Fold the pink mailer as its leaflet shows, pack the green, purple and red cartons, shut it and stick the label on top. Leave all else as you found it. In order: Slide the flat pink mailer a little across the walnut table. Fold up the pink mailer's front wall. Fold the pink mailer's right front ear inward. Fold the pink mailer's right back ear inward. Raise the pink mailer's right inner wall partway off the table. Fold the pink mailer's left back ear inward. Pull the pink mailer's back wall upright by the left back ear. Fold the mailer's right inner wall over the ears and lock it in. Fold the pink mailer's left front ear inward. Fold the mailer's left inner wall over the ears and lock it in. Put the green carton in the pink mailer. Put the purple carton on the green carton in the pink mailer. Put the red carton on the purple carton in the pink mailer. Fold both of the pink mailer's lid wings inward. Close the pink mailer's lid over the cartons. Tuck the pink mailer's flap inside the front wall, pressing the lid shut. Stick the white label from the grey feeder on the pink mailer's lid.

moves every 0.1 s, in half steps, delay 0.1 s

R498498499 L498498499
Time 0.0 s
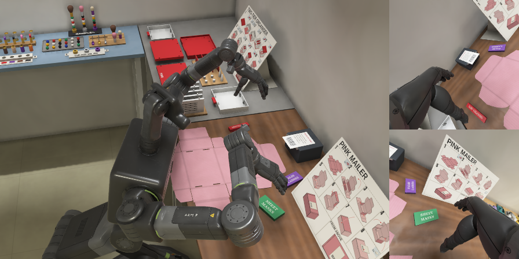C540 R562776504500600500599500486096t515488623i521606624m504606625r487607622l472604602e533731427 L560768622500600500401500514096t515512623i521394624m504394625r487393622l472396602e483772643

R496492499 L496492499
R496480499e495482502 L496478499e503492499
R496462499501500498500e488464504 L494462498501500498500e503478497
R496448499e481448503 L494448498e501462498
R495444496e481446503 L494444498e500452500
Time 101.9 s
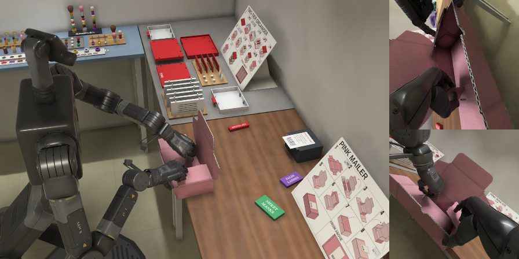C540 R487802535538588529570452553046t515502625i515584626m506544574r490540565l478539559e418800443 L498815578542583535435500576000t516464606i519449607m506455562r490457556l478458551e408785633

Rt501522496i502479495m500500497r500500497
Ri501488498m500500497r500500497l501500497
Rt499504498i499496500m500500497l500500498
Rt499500500i499502502m500500497r500500497l500500498
Rt499501500i499500501m500500497l500501498
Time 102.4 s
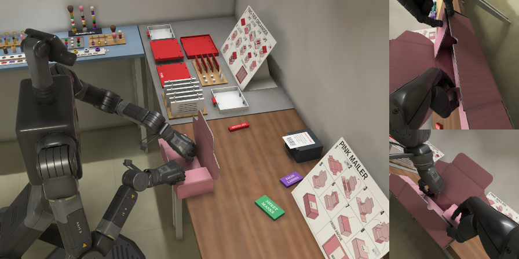C540 R487802535538588529570452553010t516526623i517559623m506544568r490540561l479540555e418800443 L498815578542583535435500576000t516464606i519449607m506455562r490457556l478458551e408785633

Rt500501500i500501501m500501498r500501498
Rt500501500m500501500r500502500
Ri500502501m500500502r500501501l500500501
Rt499500500i499502501m500499503r500500503l500499502
Rm500499504l500499503
Rt499500501i499502501m500500502
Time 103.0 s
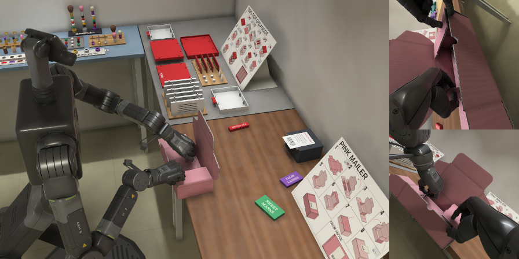C540 R487802535538588529570452553013t516524624i516560624m507543568r490541561l479540555e418799443 L498815578542583535435500576000t516464606i519449607m506455562r490457556l478458551e408785633

R503504499497490501500m500500502r500500502
R500508500497476503500i499504501m500500502l500500502
R500510500493466506500i500507500r500500502l501499502
R500510500493464506500t500503500i500504500m500500502r500500502l501499502
R501510498492468510500t500498500i500507500m500500502l500500502
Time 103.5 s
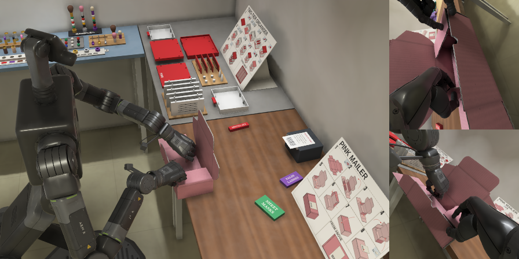C540 R487803535531590532560456566016t515524625i515567625m507543571r490541563l479539558e425794436 L498815578542583535435500576000t516464606i519449607m506455562r490457556l478458551e408785633

R502510501488478513500t500501500i500503500m500500502r500500502
R505508504483490517500t499495500i500506500m500500502
R508508507477504521500t500499500i500502500r500499501
R510504506475510520500t500495500i500506500
R511504504475508518500t500499500i500502500
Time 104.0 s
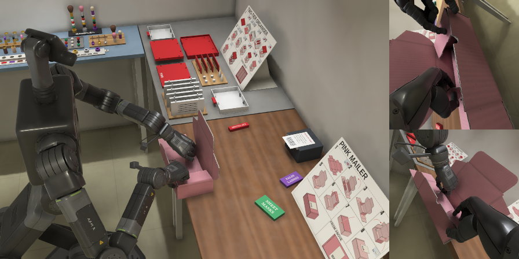C540 R486805535515596521558474577021t515522625i515574625m507543574r490540566l478539560e438787434 L498815578542583536435500576000t516464606i519449607m506455562r490457556l478458551e408785633

R513504501480498513500t500494500i500507500
R512504496487490510500t499498500i500502500
R511504494491486507500t499492499i500508499
R509504493491484505500t499496499i500503500
R509504493493484506500t499491499i500508500
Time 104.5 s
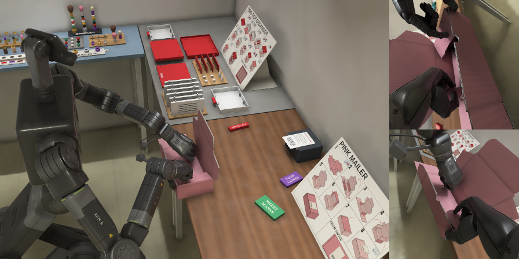C540 R488806534506600508555490583032t515515624i515581625m507543574r490540566l478539560e447785440 L498815578542583535435500576000t516464606i519449607m506455562r490457556l478458551e408785633

R509502493496486505500t500497500i500504500
R507502494497488503500t500494500i500508499
R507500494497488501500t500499501i499504500
R507502494497490501500t500495500i499507500
R507502494497490501500t500499500i499502500
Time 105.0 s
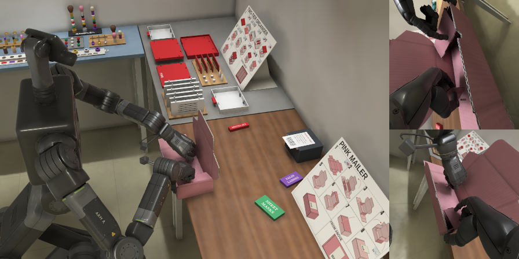C540 R489806532502600505545494589044t515508624i515590625m507543574r490540566l478539560e450781439 L498815578542583535435500576000t516464606i519449607m506455562r490457556l478458551e408785633

R507500494497490501500t500494500i500506500
R507500494499490502500t500498500i500502500
R513502499497494501500t500495500i500504500
R525502503497498503500i500501500
R535502510495502502500t500497500i499502500
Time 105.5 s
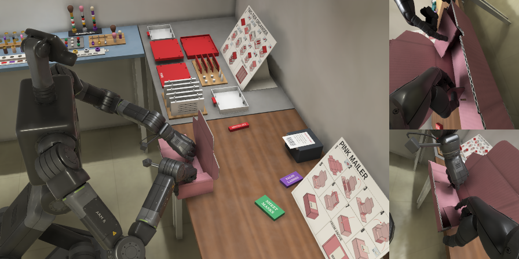C540 R491806531501600503538496592052t515503624i515596625m507543574r490540566l478539560e452779438 L498815578542583536435500576000t516464606i519449607m506455562r490457556l478458551e408785633

R545504512495504502500t500498500i499500500
R537504510495504502500
R522502505497504501500i499498501
Ri499497501
Ri499496501
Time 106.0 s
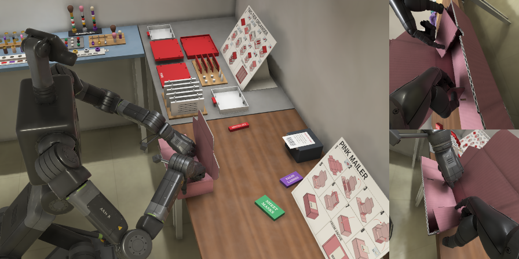C540 R498806533500600500540500592055t515500624i516597625m507543574r490540566l478539560e457778444 L498815578542583535435500576000t516464606i519449607m506455562r490457556l478458551e408785633

Ri499498500
R503504499497498501500t500503500i499495500 L499518502t504480488i504516488m500500501
R504504501497492501500i499494500 L497510501
R506506502497488501500t500505500 L500504500i504517488
R504506501497486501500t500504500i500493500 L501496498
R502506501495486502500t500505500i500493500 L501492498
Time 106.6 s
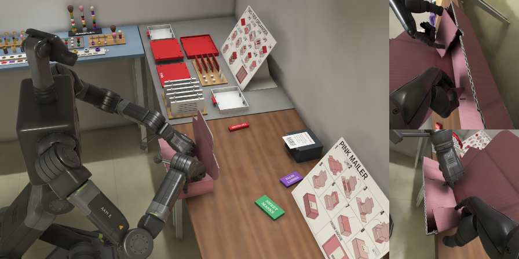C540 R499806534500600500535500594050t515503624i515594625m507543574r490540566l478539560e458778444 L498815579541584535435500576000t516463607i519449608m506455562r490457556l478458551e408785634

R502506501495486502500t500504500i500493500
R500508500495488502500t500504500i500492501
R500508500496488500500t501500500i500496501
R499508502495486502500t500509500i501487501m500500499r500500499l501500499
R499510502495486502500t501521498i502476498m500500497r500500497l501500497
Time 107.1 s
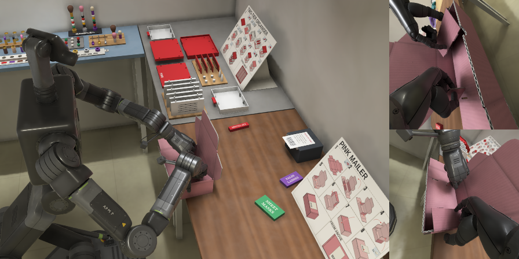C540 R500806534500600498524502597042t515509624i514589625m507543574r490540566l478539560e460776446 L498814578541584535436499576000t516463607i519450608m506455562r490457556l478458551e409784634

R498512499492482503500t501524497i503473497
R497514497490478503500t503531493i505464493m500500497r500500497
R497518497486474503500m500500497r500500497l500500498
R497522497483474504500t502532491i505463491m500500497l500500498
R499526493481476503500t501534490i505464490m500500497r500500497l501501498 L500500500
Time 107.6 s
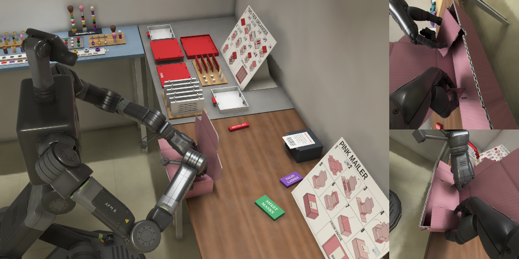C540 R501806535501600494507505600030t517517625i515580625m507543570r491540562l479539556e463774449 L498814578541584535436499576000t516463607i519450608m506455562r490457556l478458551e409784634

R499528493477480504500t500534490i505464490m500500497r500500497l501501498
R499532491475482503500m500500497l500501498
R498536488473482502500
R500538485471484501500m500500497r499501498l500500498
R499540482471488503500
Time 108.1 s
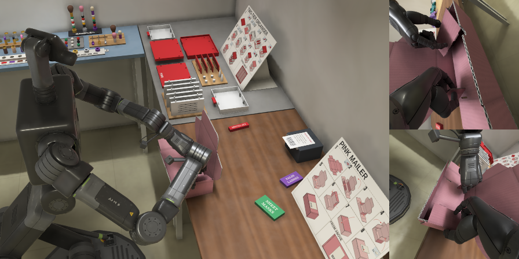C540 R502806536504599486489514598029t521517625i513578624m507543565r491540558l479540553e468771454 L497814579541584535436499577000t516463607i519450608m506455562r490457556l478458551e409784634

R500544478469492503500
R499546476468492500500m500502499r500501499l500501499
R500546474466492499500
R500548472465492501500
R500550472468494500500r500502499
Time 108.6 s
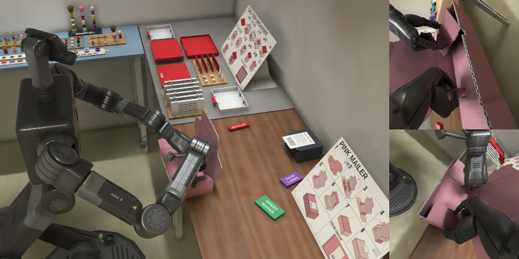C540 R502805536507597477482524596030t521517625i513579624m507545563r490541556l479541551e471769459 L497814579541584535436499577000t516463607i519450608m506455562r490457556l478458551e408784634

R501550470471496501500
R499552470
hold
R499552470478500502500
R500550468488498504500
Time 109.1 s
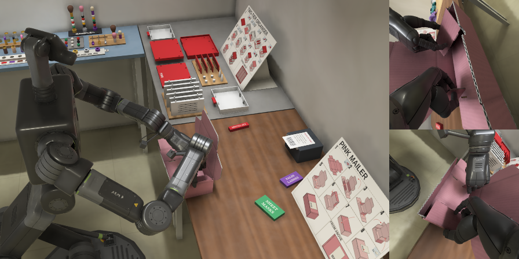C540 R502805536508596474480527594030t521517625i513579624m507545563r490543556l478541551e472768460 L497814579541584535436499577000t516463607i519450608m506455562r490457556l478458551e409784634

R499548465498496506500
R499544465507494509500
R497542469511494511500
R497540475503496508500t499530490i507461490
hold
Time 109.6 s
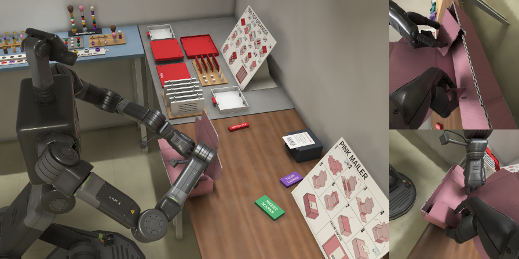C540 R503806534504599489477511597025t519524623i513582625m507545563r490543556l478541551e468771454 L498814578541584535436499577000t516463607i519450608m506455562r490457556l478458551e409784633

hold
hold
R493536486i505462490l500501500
R496526490491498501500t498521493i504463491m500499501r499500501l500500501 L501508498
R499514493496498500500t497507499i503477497m500499505r500499502l501498502 L501514498
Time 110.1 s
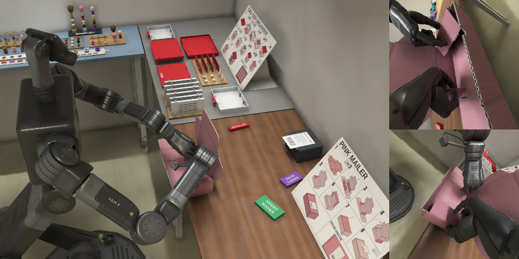C540 R503806534503600492477509597023t519526623i514583625m507545563r490543556l478542551e468771453 L498814579541584535436499577000t516463607i519450608m506455562r490457556l478458551e409784634

R501504496497504501500t496493501i502492500m500499508r500498506l501498505 L503520499
R503500499499510502500t497489501i502498500m499501508r500498509l501498507 L504520501
R498500499502518501500t497484501i502503500m499500506 L503520503
R494500498504526501500t499492500i501499500m500499504e486504475
R493500497506528502500t500492500i501505500r500500502l500500502 L502520505
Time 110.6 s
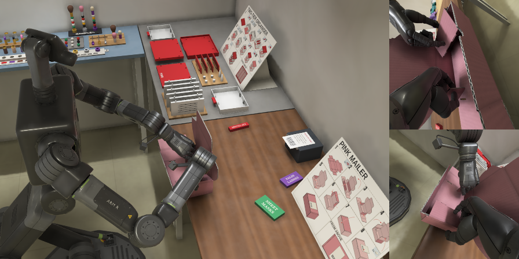C540 R502805534502600495486506599034t515514624i515581625m506544572r490540565l479539558e466772452 L497815578542584535436500577000t516464607i519450608m506455562r490457556l478458551e408785633

R491500496507530503500t500499500i500503500l500500501
R487502495508530501500t500494500i500508500
R486502497507532499500t500499500i500504500
R484502496507532499500t500494500i500508500
R483502495506532500500t500498500i500504500
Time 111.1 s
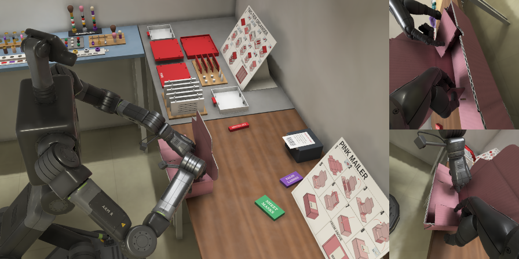C540 R499805533500600501514499599042t515508624i515588625m506543574r490540566l479539560e461774444 L498815578542584535436500577000t516464607i519450608m506455562r490457556l478458551e408785633

R480504492503532499500t500493500i500508500
R474504494501530496500t500497500i500504500
R470504494500528494500t500493500i500506500
R468504494499528493500t500496500
R471502497499530493500t500496500i500503500
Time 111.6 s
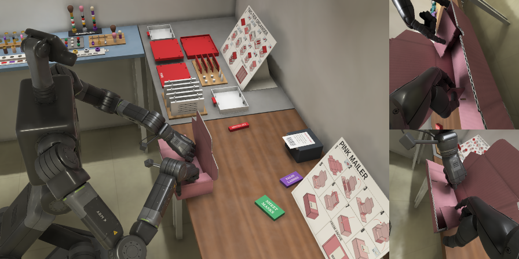C540 R492806531505600503540495591055t515501624i515599625m506543574r490540566l479539560e453778438 L498815578542584535436500577000t516464607i519450608m506455562r490457556l478458551e408785633

R477502504499532493500i500499500
R484504509499534493500i500497500
R489504511499534491500t500502500i500496500
R493504512499532491500t500503500i500496501
R495502513499528491500t500511501i500488502m500500499r500500498l500500499 L502520505
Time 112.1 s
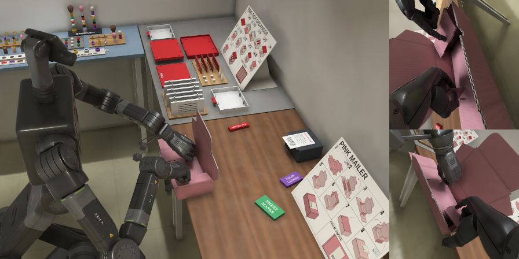C540 R487806531513599501565491576057t515499624i515599625m506543574r490540566l479539560e447785440 L497815578542584535436500577000t516464607i519450608m506455562r490457556l478458551e408785633

R499502513499524493500t501521500i501478502m500500497r500500497l501500497
R500502511499522493500t502530498i502468500
R501504507t502524497i502473498m500500497r500500497l501501497
R502504501498506499500t499486499i499507498m500500503r500500502l500500502
Rt499482499i499514498r500500502l500500502
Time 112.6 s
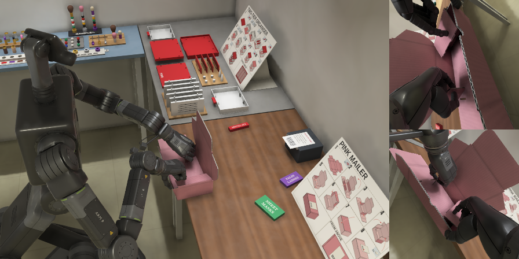C540 R486805534519598498576486563029t516517625i516578626m506543571r490540563l479540556e444791447 L497815578542584535436500577000t516464607i519450608m506455562r490457556l478458551e408785633

Rt499480499i498517498
R506504500t500493499i499511498r500500502l500500501
Rt500501500i499506499r500500501l500500501
Ri499502500
Rt500503501
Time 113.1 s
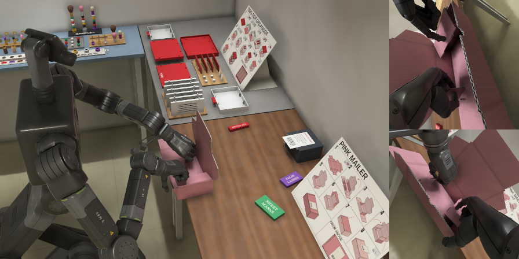C540 R486806533519598497577487563055t515501624i515597624m506543575r490540566l479539559e444791448 L497815578542584535436500576000t516464606i519450608m506455562r490457556l478458551e408785633

Rt500503500i500496501
R504500501500496500500t500506500i501488501
R506500502501494498500t500509500i501484501
R508500501501492498500t500505500i501486501
R508500501500492500500t500504500i500494500
R510502502497492503500t500499500i500495500
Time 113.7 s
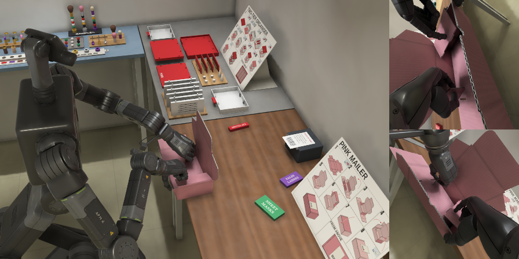C540 R487806534520598499574486565040t515509624i515585625m506543575r490540566l479539559e445790447 L497815578542584535436500577000t516464606i519450608m506455562r490457556l478458551e408785633

R510502502494490504500i500495500
R511502504491490505500i500495500
R511502504491492507500t498503500i500497500
R509506504487500512500t499517499i502485498m500500498r500500498l500500499
R508510501481506516500t500531496i504473495m500500497r500500497l501500497
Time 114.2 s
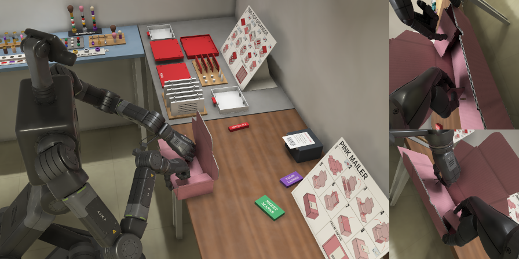C540 R488806534517598495569491572042t517506624i514581625m506543575r490540566l479539559e448788447 L497815578542584535436500577000t516464606i519450608m506455562r490457556l478458551e408785633

R508512501477510521500t500538493i504466492m500500497
R509516499476514523500t500537493m500500497r500500497
R510520496477518525500t500533491i503471491m500500497r500500497l501500498
R510514497482520523500t501520494i502489497r500500498l500500498
R508508497483520521500t499507498i500500501m500500499l500500499
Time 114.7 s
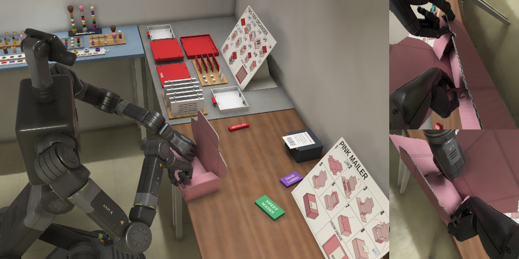C540 R489808534501598478575514565000t517536620i518550618m507543570r490540562l479539556e455787458 L498815578542584535436500577000t516464606i519450608m506455562r490457556l478458551e408785633

R508510497483520521500t498494502i498513505m500500502r500500502l500500502
R508510497488514514500t498483503i497525506m500499504r500500504l500500504
R506508496495506507500t498481503i497528506
Rt499485502i498527504m500500502
Ri498523502m500501502r500500502l500500501
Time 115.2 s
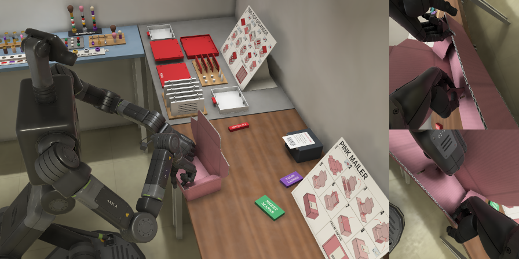C540 R489809533484594469580531552016t516522624i516564623m507543573r490540564l479539558e458786466 L498815578542583536436500576000t516464607i519450608m506455562r490457556l478458551e408785633

Rt500498500i499519501
Ri499517500
hold
R505500504
R504490501 L498516499
